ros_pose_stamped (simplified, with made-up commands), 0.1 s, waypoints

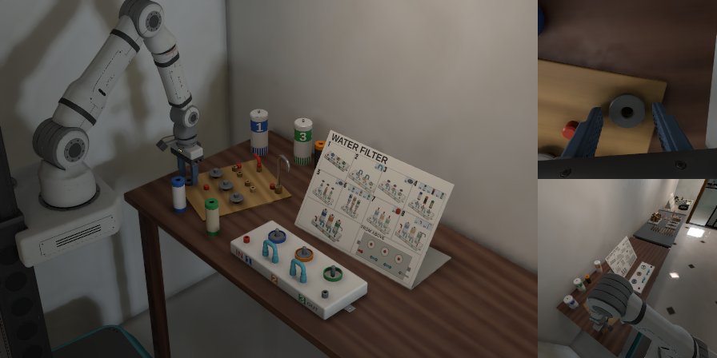R 488 99 31, -1 -1 -100, -10 100 0, 53. Base. Camera -561 -1768 1375, 50 68 -54, 81 -59 0
pose: {position: {x: 0.4883, y: 0.0993, z: 0.0312}, orientation: {x: 0.048, y: -0.999, z: 0.003, w: 0.005}}
gripper: {position: 0.0532}
base: {forward: 0.0000, left: 0.0000, turn_left: 0.000}

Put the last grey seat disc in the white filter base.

pose: {position: {x: 0.4885, y: 0.0994, z: 0.0269}, orientation: {x: 0.048, y: -0.999, z: 0.002, w: 0.003}}
gripper: {position: 0.0132}
base: {forward: -0.0005, left: 0.0000, turn_left: 0.000}
